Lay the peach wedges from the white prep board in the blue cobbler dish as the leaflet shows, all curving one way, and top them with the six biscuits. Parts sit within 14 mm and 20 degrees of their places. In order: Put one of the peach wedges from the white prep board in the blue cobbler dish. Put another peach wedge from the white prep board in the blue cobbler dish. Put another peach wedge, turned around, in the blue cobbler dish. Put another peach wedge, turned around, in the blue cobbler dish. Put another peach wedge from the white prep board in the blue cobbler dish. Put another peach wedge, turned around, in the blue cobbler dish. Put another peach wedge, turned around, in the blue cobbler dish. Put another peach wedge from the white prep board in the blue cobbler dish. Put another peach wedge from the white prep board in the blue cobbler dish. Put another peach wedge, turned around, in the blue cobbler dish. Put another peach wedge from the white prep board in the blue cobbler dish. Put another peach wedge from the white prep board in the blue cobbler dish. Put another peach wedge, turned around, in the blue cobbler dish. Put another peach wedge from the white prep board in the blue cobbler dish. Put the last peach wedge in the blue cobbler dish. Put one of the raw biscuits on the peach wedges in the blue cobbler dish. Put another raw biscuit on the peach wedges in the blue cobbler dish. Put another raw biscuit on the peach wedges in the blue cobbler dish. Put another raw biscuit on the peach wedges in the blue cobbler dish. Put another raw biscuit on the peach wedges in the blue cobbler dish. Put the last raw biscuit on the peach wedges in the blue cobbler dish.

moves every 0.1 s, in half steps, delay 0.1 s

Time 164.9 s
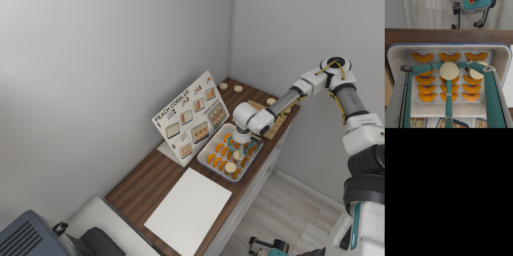C551 R545743397500600500408500460048t500471699i526515699m473516699e630647425

Rt500498500i501501500m499501500
Rt500498500i501501500m499501500
Rt500497500i502501500m498501500
Rt500494500i504502500m496502500
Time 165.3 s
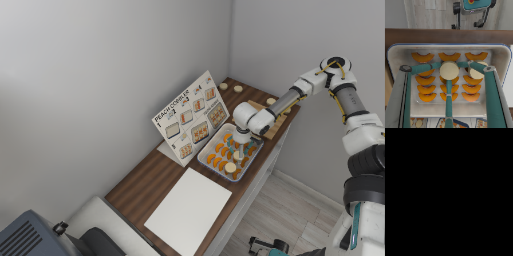C551 R545742397500600500408500460052t500469699i528516699m471517699e630647425

Ri504502500
Rm498501500
Rt500498500
R501488498
R504472501
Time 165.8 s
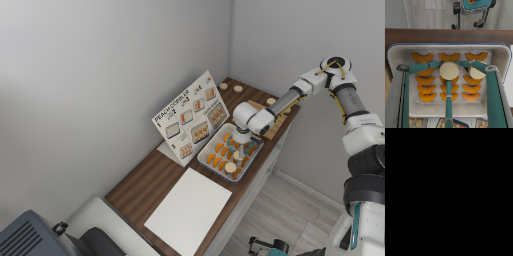C551 R545742397500600500408500460061t500463699i532519699m467519699e630647425

R523450520500498500500i501500500
R553430551502494499500
R583430582502490499500
R604446605504486499500
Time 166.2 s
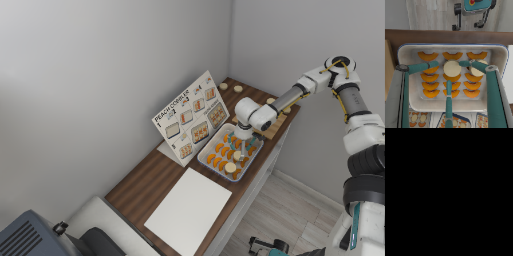C551 R547738399500600500409500460062t500462699i532519699m468519699e635646425

R616468618503484497500
R622484624503482495500
R625492626503480495500
R625496626505480494500
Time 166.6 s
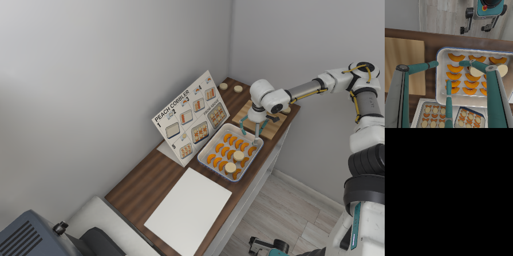C551 R563730416500600501412500453063t500462699i533519699m468519699e657653421

R625498626505478494500e593548456
R625498626505478494500e579546458
R625498626505478494500e568542461
R625498626505478494500e556536465
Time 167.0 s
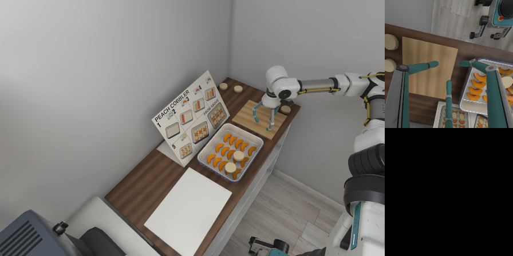C551 R582730437502600503418503443063t500462699i533519699m468519699e672661415

R627498625505478494500e549530467
R625498626505480496500e534524475
R621506619505482494500e527518479
R609522608505484494500e517512487
